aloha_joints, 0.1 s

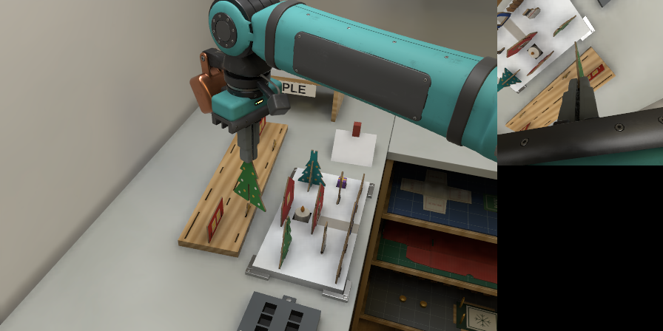R joints -7 -19 107 0 92 2, 454 48 1054, 0 0 -100, -9 100 0, 2. Camera -29 444 1497, 62 -51 -60, -64 -77 -1
[-0.121, -0.334, 1.874, 0.000, 1.599, 0.036, 0.02]

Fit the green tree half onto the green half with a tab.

[-0.099, -0.374, 1.885, 0.000, 1.628, -0.204, 0.00]
